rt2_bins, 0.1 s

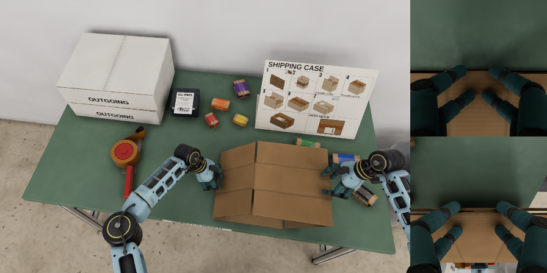R 583 -223 139, 0 36 -93, -100 -2 0, 46, tips 19 -31 131, 19 31 131, -19 31 131, -19 -31 131. L 577 164 30, 2 -45 -89, 100 2 1, 27, tips 19 21 131, 19 -23 131, -19 -12 127, -19 12 128. Base. Camera 173 115 1062, 50 11 -86, 17 -99 -2

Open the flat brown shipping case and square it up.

0 128 142 135 128 128 128 148 128 128 128 128 128 128 128 128 128 128 128 128 128 131 129 126 129 128 163 128 133 128 128 124 128 128 120 128 128 136 128 128 128 128
